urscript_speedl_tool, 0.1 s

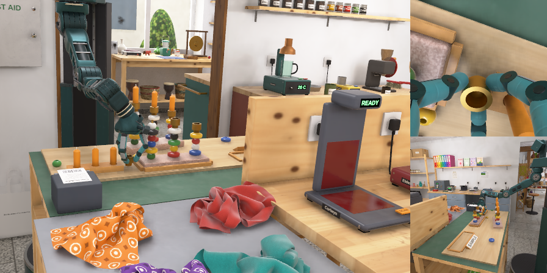R -230 473 1439, 0 100 0, -97 0 -26, 28, tips 0 -22 152, 16 9 151, -23 13 152. Base. Camera 525, 2 26 97, 100 -6 0

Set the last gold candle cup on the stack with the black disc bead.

speedl(in_tool([0.001, 0.000, -0.198, 0.00, 0.00, 0.15]), a=5)
rq_move(232)
set_thumb([0.000, 0.000, 0.000])
set_index([0.000, 0.000, 0.000])
set_middle([0.000, 0.000, 0.000])
set_base([0.000, 0.000, 0.00])
